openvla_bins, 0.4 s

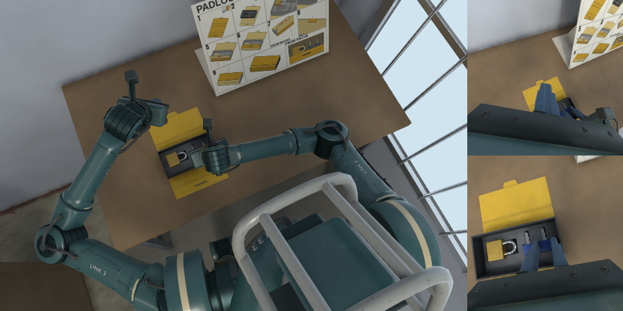R -85 -20 1054, -20 -14 97, 92 -37 14, 23. L -203 -136 902, 11 -33 94, 98 20 -5, 0. Base. Camera 1030, 1 -29 -96

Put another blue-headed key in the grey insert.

128 129 129 126 130 128 89 128 128 128 128 128 128 0 128 128 128
